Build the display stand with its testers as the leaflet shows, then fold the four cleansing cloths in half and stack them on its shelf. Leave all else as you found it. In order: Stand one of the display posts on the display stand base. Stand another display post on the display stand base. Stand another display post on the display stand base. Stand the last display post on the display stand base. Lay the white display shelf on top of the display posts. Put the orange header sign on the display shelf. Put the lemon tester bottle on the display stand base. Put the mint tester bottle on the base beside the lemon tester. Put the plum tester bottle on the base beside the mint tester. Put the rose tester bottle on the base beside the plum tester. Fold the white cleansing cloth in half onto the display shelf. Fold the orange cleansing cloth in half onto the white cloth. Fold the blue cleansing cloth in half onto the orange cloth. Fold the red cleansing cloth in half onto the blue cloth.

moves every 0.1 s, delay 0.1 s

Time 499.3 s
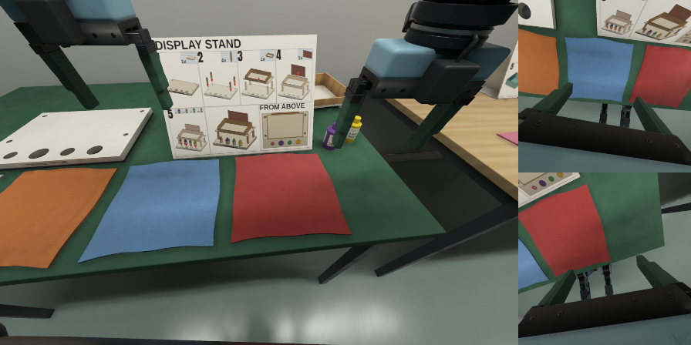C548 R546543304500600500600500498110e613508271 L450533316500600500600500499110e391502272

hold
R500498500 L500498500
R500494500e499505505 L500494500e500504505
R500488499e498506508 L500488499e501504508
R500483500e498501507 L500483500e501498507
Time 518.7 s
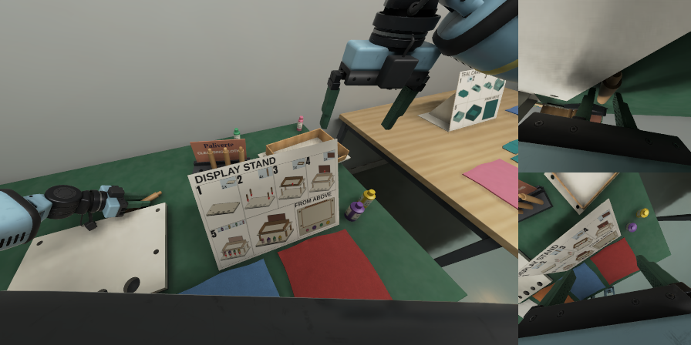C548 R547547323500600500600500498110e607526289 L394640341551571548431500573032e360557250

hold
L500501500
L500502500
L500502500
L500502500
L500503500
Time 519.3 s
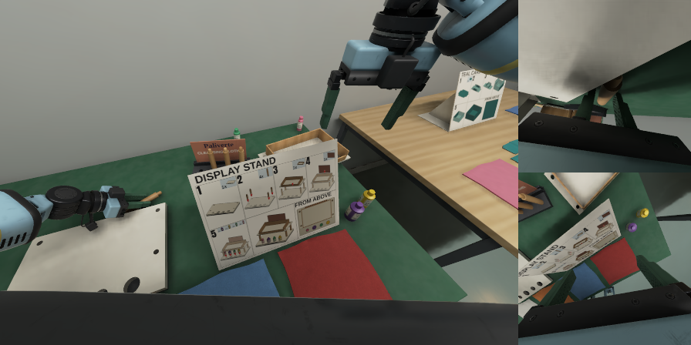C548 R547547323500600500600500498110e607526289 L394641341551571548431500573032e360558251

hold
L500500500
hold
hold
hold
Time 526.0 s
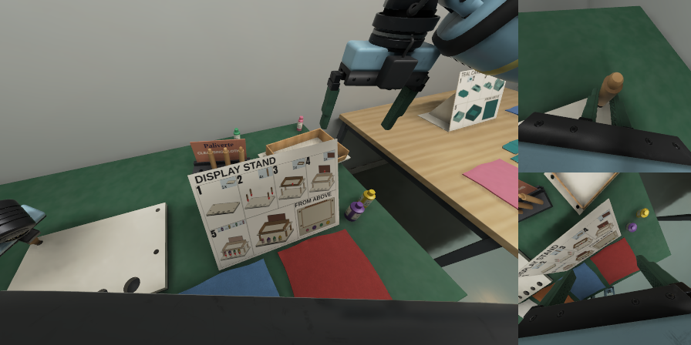C548 R547547323500600500600500498110e607526289 L329622299431570515521500598021e354546224

hold
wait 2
L502500500
L503501500
L502503500
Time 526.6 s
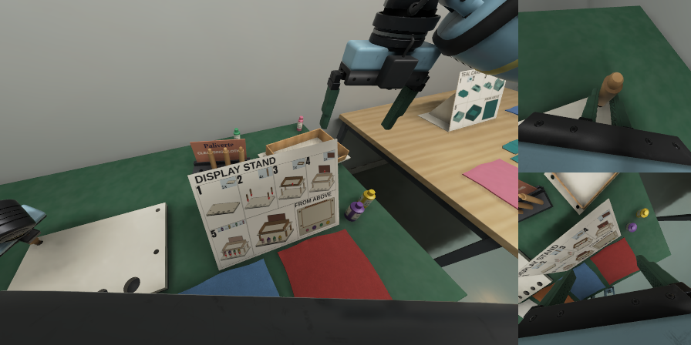C548 R547547323500600500600500498110e607526289 L330622299431570515521500598021e354546224

L500504500
L499505500
L499506500
L499500500
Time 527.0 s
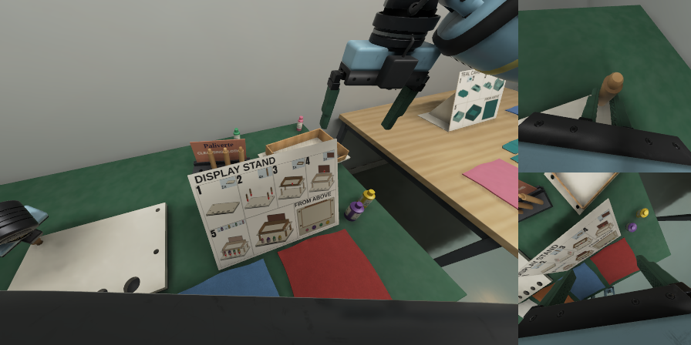C548 R547547323500600500600500498110e607526289 L329624299431570515521500598021e354546225

hold
hold
hold
hold
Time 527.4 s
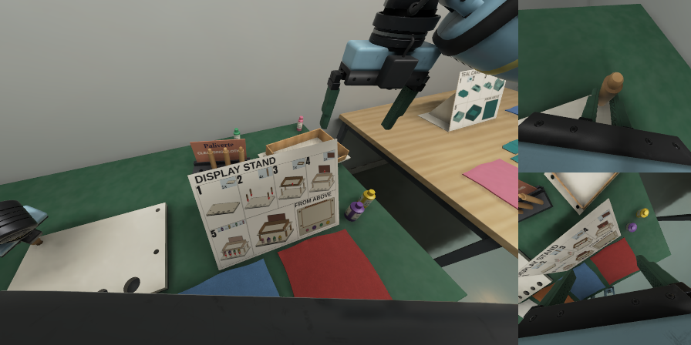C548 R547547323500600500600500498110e607526289 L330623299431571515521500598021e354546225

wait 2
L499501500
L499503500
L499504500
L499504500
L499503500
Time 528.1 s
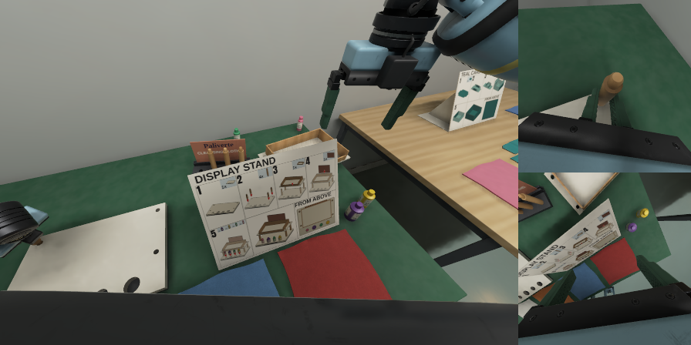C548 R547547323500600500600500498110e607526289 L330624299431571515521500598021e354546225

L499503500
hold
L499502500
hold
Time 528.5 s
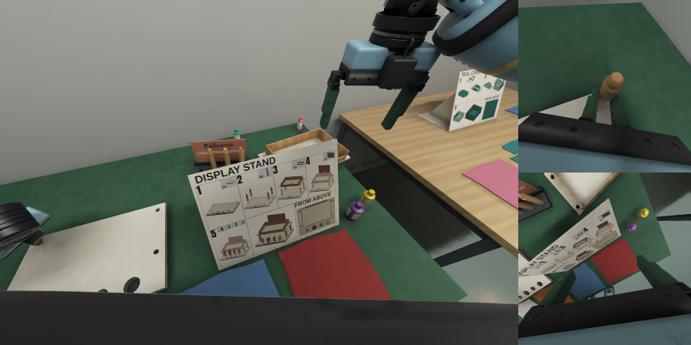C548 R547547323500600500600500498110e607526289 L330625299431571515521500598021e354546226

L499502500
L499502500
L499502500
L499502500
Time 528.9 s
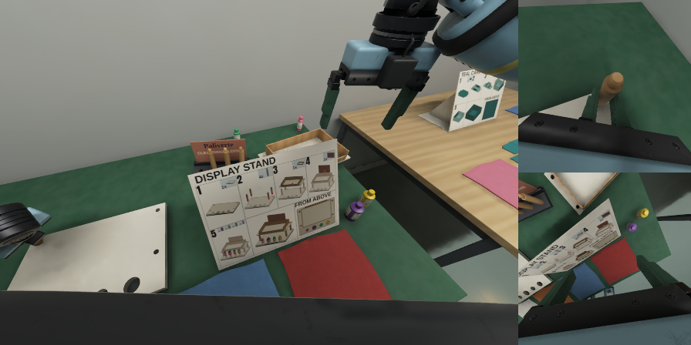C548 R547547323500600500600500498110e607526289 L330625299431571515521500598021e354546226

L499502500
L499502500
L499502500
L499502500
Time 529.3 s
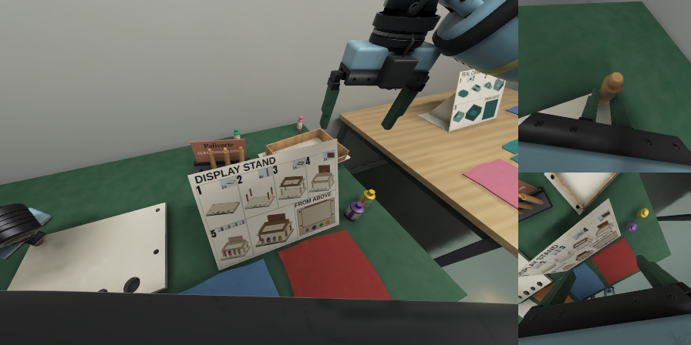C548 R547547323500600500600500498110e607526289 L330626299431571515521500598021e354546226

L499502500
L499502500
hold
L499503500
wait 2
L499504500
hold
L499503499
hold
L498503499
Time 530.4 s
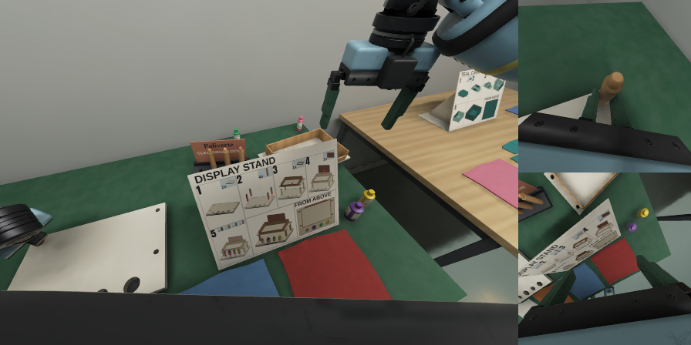C548 R547547323500600500600500498110e607526289 L330626299430570515521500598021e354547226

L498504500
hold
L498503501
hold
L499504501
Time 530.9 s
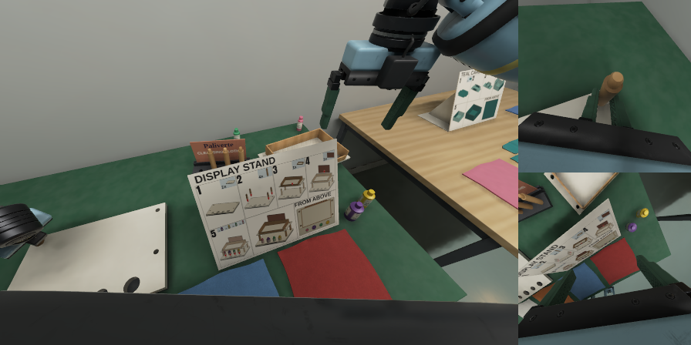C548 R547547323500600500600500498110e607526289 L329626299431570515521500598021e354547227

L500503501500500500500
hold
L501504500
L501503499
hold
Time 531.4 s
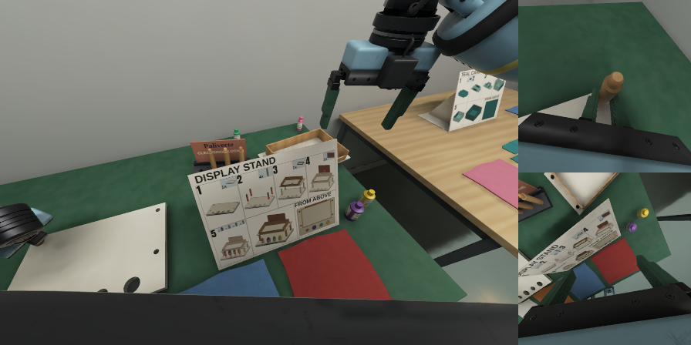C548 R547547323500600500600500498110e607526289 L330626299430570515521500598021e354547227

L501504499
L501504498
L500504497
hold
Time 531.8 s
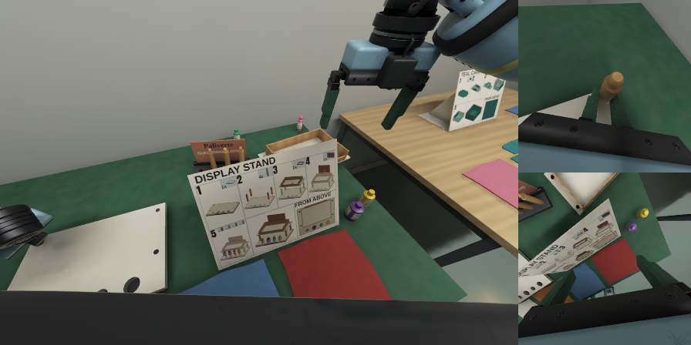C548 R547547323500600500600500498110e607526289 L330626299430570515521499598021e354547226

L499504497
L498503497
L498504498
L497504498
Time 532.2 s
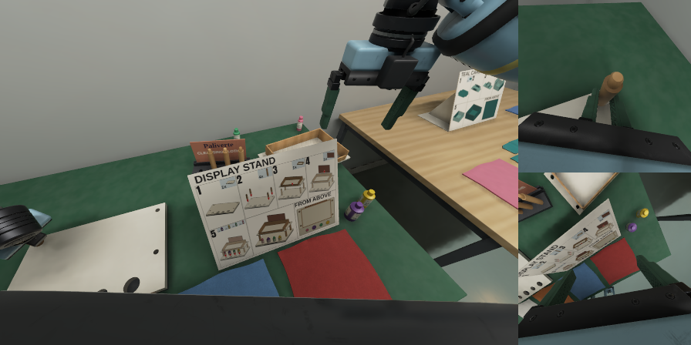C548 R547547323500600500600500498110e607526289 L329626299430570516521499598021e354546226

hold
L496504499
L496504500
L497504501
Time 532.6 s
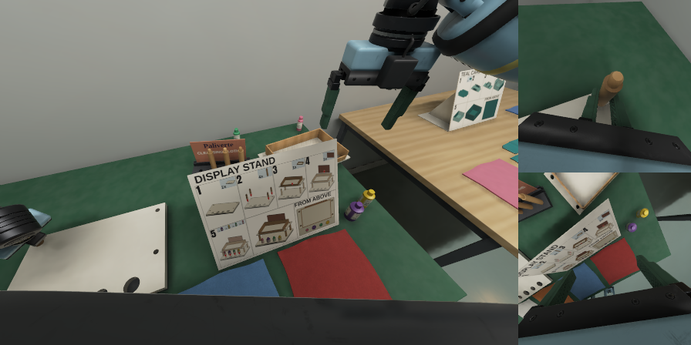C548 R547547323500600500600500498110e607526289 L329626299431570515521500598021e354546226

hold
L499504501
L499503502
L500504502
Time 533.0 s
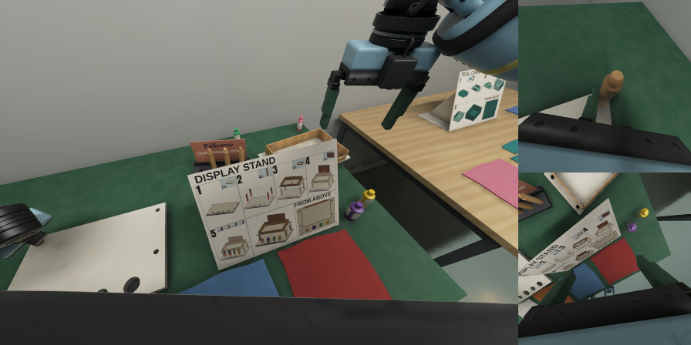C548 R547547323500600500600500498110e607526289 L329626299430570514520500598021e354547227

L501504502
L502503502
L503503501
L504504501
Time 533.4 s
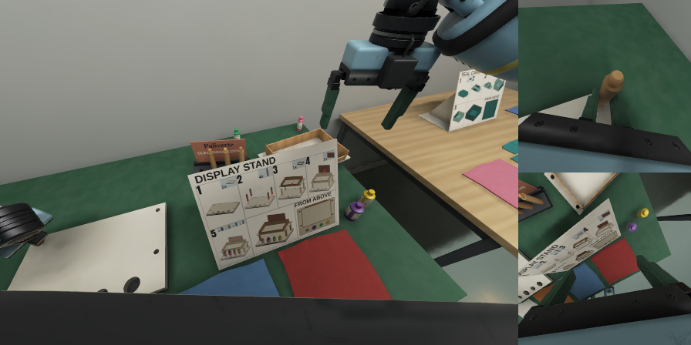C548 R547547323500600500600500498110e607526289 L329626299430569514520500598021e354547227

L504504500
L504503500
L502503500
L502504500499500498500
L501504500
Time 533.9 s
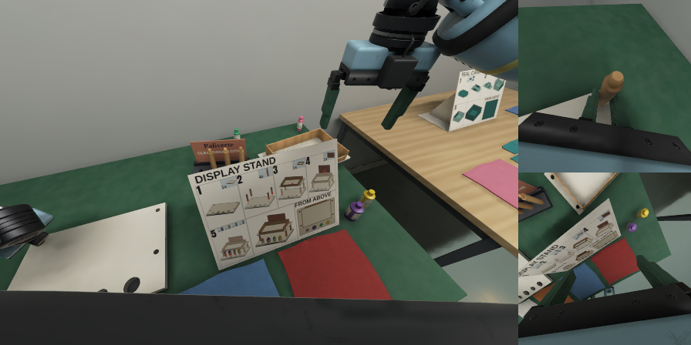C548 R547547323500600500600500498110e607526289 L330626299429569515520500598021e354547227

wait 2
L501504499
L501503498
L501504497
L500504496
